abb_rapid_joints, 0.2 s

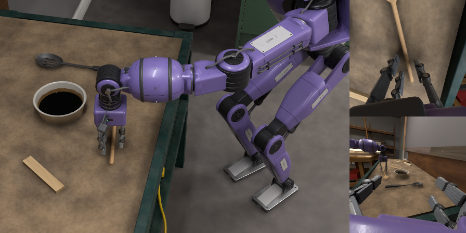R joints -21 46 60 115 -30 48 -71, 412 -488 207, 87 48 -7, 47 -87 -12, 128. L joints 118 36 -73 45 87 -87 -89, 782 47 30, -1 -3 -100, -82 57 -1, 37. Torso joints 264. Camera 1373 1111 1307, -44 -57 -69, -81 59 3
T_ROB_R: MoveAbsJ [-20.7,46.0,59.6,114.6,-29.7,47.9,-70.9], vmax, fine, tool0;
T_ROB_R: g_MoveTo 127.9;
T_ROB_L: MoveAbsJ [117.7,35.8,-72.6,45.4,87.3,-87.0,-89.5], vmax, fine, tool0;
T_ROB_L: g_MoveTo 37.4;
Set_torso [264.5];

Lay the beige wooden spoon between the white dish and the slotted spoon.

T_ROB_L: MoveAbsJ [117.2,35.2,-72.8,44.4,86.9,-86.7,-90.1], vmax, fine, tool0;
